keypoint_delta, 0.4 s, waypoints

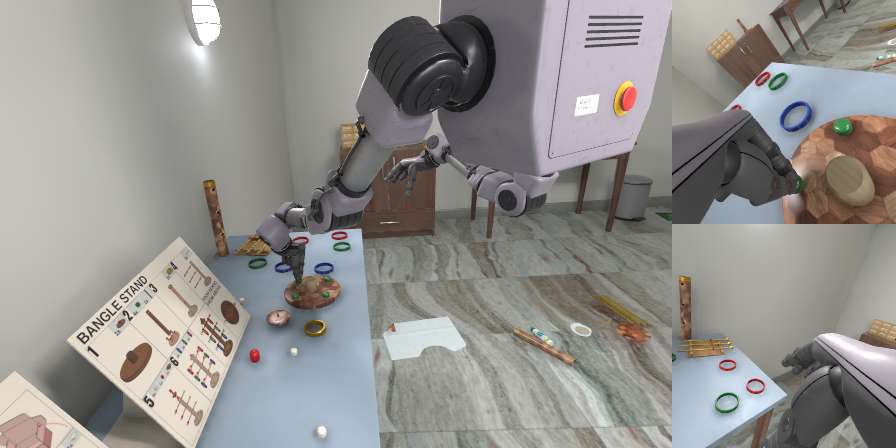R 194 368 1271, -48 88 1, -46 -26 85, 96, tips 15 -12 123, 26 105 124, 5 106 125, -16 106 122, -40 102 103. L -164 578 1059, -1 100 1, -29 1 -96, 0, tips 13 -39 125, 20 -46 124, 5 -45 124, -12 -41 60, -27 -39 54. Base. Camera 1380, -3 36 93, 100 7 0

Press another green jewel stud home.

R501500498500501500500501500t500500500i500500500m500500500r500500500 L498491473501500497501501497t502493498i500497501m500497500r500501504l500501504 B500500500
